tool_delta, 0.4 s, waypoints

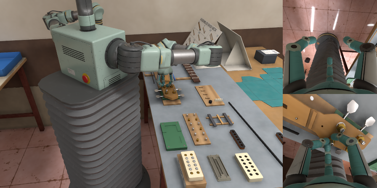R 120 655 1100, 0 100 1, 9 1 -100, 10, tips 0 -10 143, 19 1 146, -10 -2 142. L -284 522 1397, 1 100 0, 76 -1 65, 80, tips 0 48 147, 42 -24 146, -41 -24 146. Base. Camera 709, -1 55 84, 100 2 0

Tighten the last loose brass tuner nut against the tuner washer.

R503503502499499532501t500516489i466490478m523495484 L499500499500500500499t500500500i500500500m500500500 B499500500
